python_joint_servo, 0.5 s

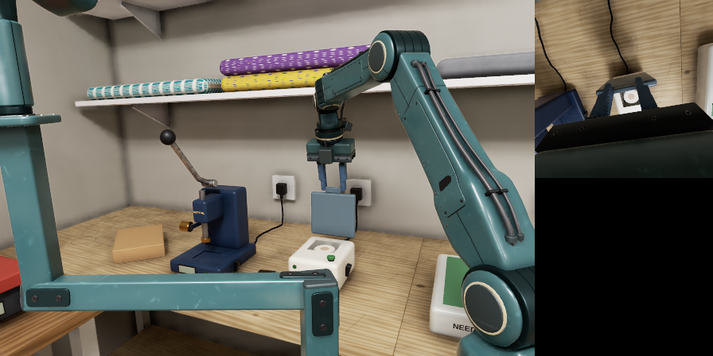R joints -10 34 73 19 63 25, 571 49 1071, 18 -12 -98, -54 -84 0, 39. Camera -358 304 1288, 98 -9 -20, -10 -99 -4
arm.servo_j([-0.176, 0.598, 1.268, 0.324, 1.092, 0.443])
arm.gripper.move(0.039)

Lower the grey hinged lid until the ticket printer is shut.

arm.servo_j([-0.222, 0.535, 1.392, 0.374, 0.961, 0.457])
arm.gripper.move(0.034)
